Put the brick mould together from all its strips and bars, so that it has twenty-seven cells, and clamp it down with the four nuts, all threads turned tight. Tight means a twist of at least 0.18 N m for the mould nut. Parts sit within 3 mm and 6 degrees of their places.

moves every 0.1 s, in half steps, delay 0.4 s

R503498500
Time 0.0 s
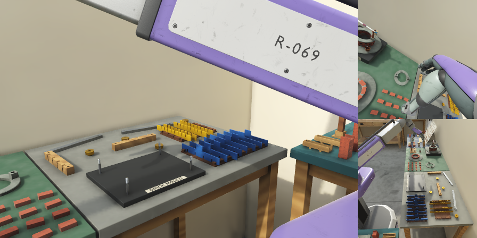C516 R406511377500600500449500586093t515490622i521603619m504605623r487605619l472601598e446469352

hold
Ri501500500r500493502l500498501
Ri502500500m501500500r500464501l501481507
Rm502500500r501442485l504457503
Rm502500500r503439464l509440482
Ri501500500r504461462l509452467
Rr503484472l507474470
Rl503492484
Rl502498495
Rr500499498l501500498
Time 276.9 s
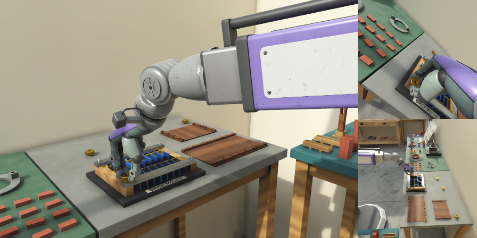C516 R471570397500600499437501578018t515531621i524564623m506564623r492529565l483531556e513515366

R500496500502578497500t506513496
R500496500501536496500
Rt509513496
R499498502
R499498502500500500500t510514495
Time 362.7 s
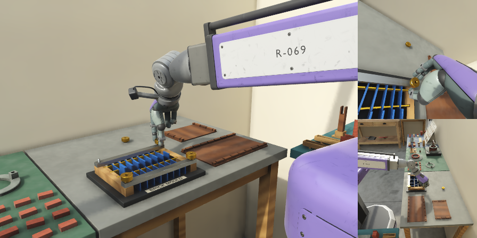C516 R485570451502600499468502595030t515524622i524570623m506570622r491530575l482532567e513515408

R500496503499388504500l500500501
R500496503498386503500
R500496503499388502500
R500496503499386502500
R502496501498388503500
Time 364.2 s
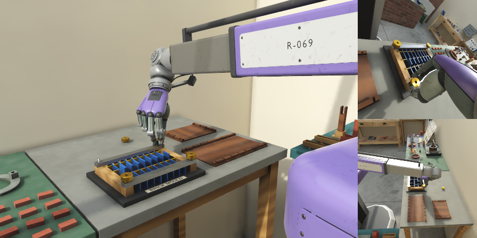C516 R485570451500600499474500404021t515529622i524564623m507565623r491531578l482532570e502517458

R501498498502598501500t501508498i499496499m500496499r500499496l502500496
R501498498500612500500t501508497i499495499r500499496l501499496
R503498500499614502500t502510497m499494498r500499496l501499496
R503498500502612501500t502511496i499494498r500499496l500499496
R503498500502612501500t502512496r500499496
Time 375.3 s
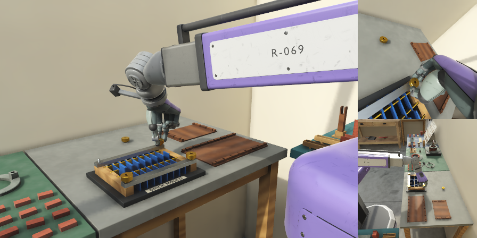C516 R485570451500600500541500591019t513530621i523564622m506563621r492530571l483531562e496516407

R502498501500502500500t508522492i499491498m499491497
Rt508526489i498488497m500490496
Rt505527489i498487497m500488496r500500497
R502498501500502500500t504527488i498487496
R502498504500534500500m500488495
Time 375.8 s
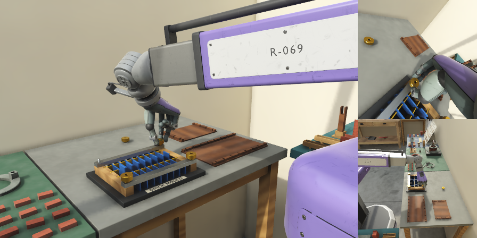C516 R485570451500600500555500583018t512530621i523563622m506563621r492528566l483531558e492516409

R502498504500578500500
R501498506500606500500
R502498504498614499500t508528488
R503498502498582499500
R503496502498540499500t514527488i497490497m499486494
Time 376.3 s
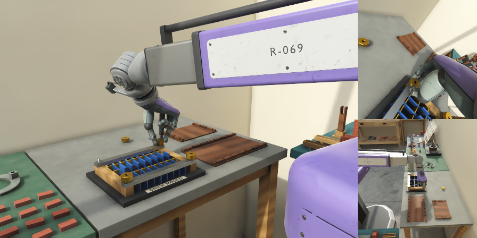C516 R485570451500600500568500573016t514531621i524561622m506562622r492528564l483531557e490516410

hold
Rt517527488
Rt516525489i498490497m499487494l501500500
Rt508512497i499495499m500494498r500500499l501500500
Rt499500500i501500500m501500500r500500501l500500501
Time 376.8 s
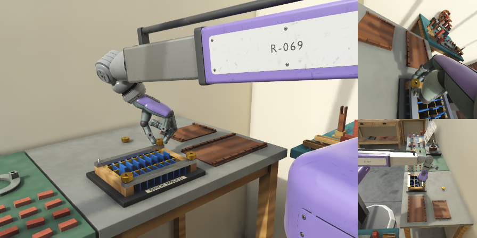C516 R485570451500600500599500516015t507532621i524561622m506563622r492528564l483531557e477516426

Ri500501500m501501500r500500501l500500501
R502496501t501500500m500501500r499500500
Rt502500500i500501500m500501500r500500499
Rt502499500i500502500m500502500
Rt503494499i500506500m500506499r500500501l500500502
Rt506491500i500509501m500508500r499500503l500499505
Rt507493501m500505501r499502509l500501508
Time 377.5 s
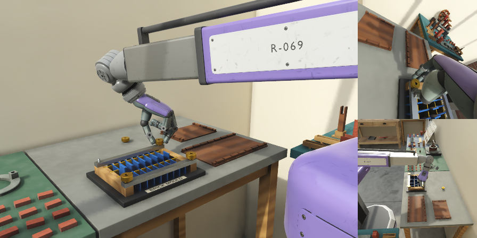C516 R485570452500600500599500516019t506529621i524562622m506565622r492528565l483531557e476516427

Rt505498501l500501506
R503498500500468500500r500501505l500501504
R503496500499422502500r500501503l500500505
R504494498500392503500r500501504l500501506
R504492498502384501500t501501501l500501502
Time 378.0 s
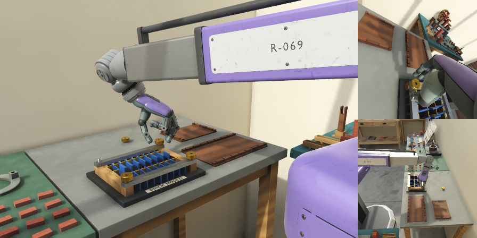C516 R485570452500600500599500516035t512522621i524571623m506572622r492529570l483530561e476516427

R501492498502382501500l500501502
R501494498502382501500t501501500l500501502
R503494500502382501500
R504492498500382503500
R503492500502386504500
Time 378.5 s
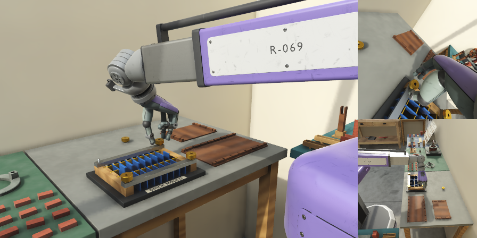C516 R485569452500600499561501579034t514523622i524572623m506572623r492531578l482532569e488515413

R504492501502394504500
R503494502502398504500
R503494502500396503500
R502492501500392503500
R502492501500386503500
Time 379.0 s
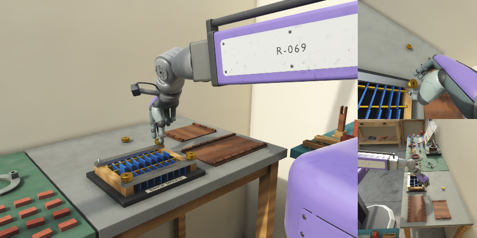C516 R485568451501600499463501593033t515523622i524572623m506572623r492531579l482532570e512514408

R499490504499396504500
R490482513499432504500
R477478528499466502500t500499500i500501500
R458484549499476502500
R440492570499472502500
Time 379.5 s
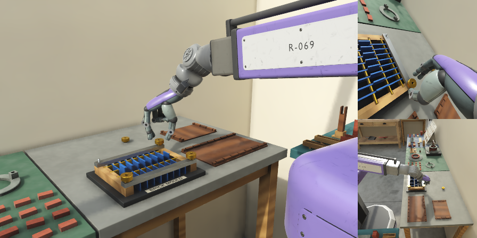C516 R485567452501600500403501524033t515523622i524572623m506572623r492531579l482532570e525513424

R431496581500468500500
R427498583500468500500
R426498585500466500500
R431504581499468502500
R441522568500472503500
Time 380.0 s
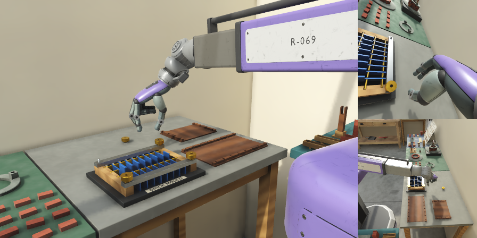C516 R475564463500600500401500490035t515523622i524573623m506572623r492531579l482532570e516511445

R456538552502480501500
R478540526500490500500
R495530506
R501516498502500501500
R501506498
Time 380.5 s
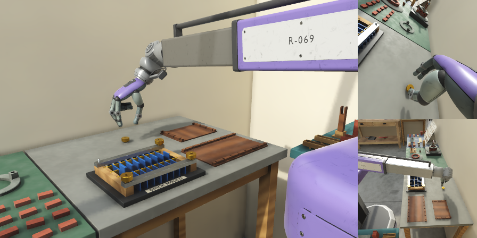C516 R458566482500600499406500465035t515523622i524573623m506572623r492531579l482532570e496513474

hold
hold
R504516498t500501500i500497500m500498500
R504532498t500504500i500494500m500495500
R503536500t500505500i500493500m500494500
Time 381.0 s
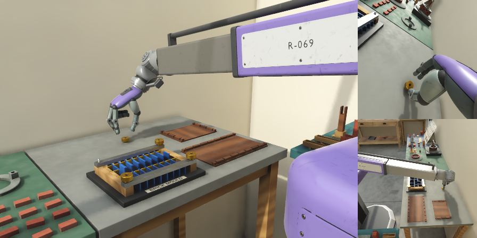C516 R455573486500600500408500460035t515523622i524573623m506572623r492531579l482532570e492520479

R502526501i500493500m500494500
R503514500t500504500m500495499
Rt500504500m500496500
Rt500504500
Rt500503499i499497499m500498499r500500499
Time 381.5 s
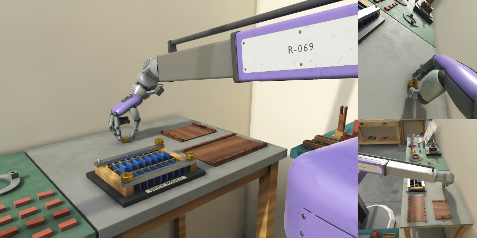C516 R455579486500600500408500460025t515526622i524566623m506567623r492531579l482532570e492525479

Rt501509497i499494499m500495498r500499497l501499498
Rt501514495i499491498m500492496r500499496l501499496
Rr500499496
R503494500t501515495i499491498m499492497r500499496l502499496
R503480500i498492498r500499496l501500496
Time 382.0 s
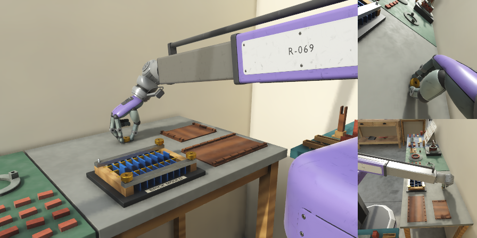C516 R455581486500600500408500460020t515529622i524563623m506564623r492531579l482532570e492526479

R501460498r500499496l501500496
R501438498r500499496l501499496
R501426498i499494498r500499496l501500496
R503436500r500499496
R503452500i499493498r500499496l500500498
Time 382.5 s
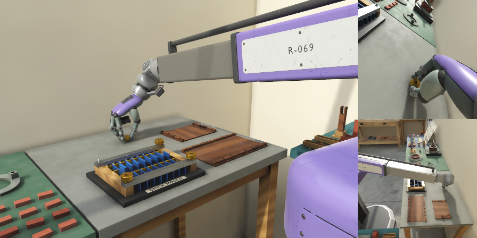C516 R455578486500600500408500460017t515530622i524561623m506563622r492530573l483531564e492525479

R503476500r500499496l500500498
R503488500
hold
hold
Rr500501498
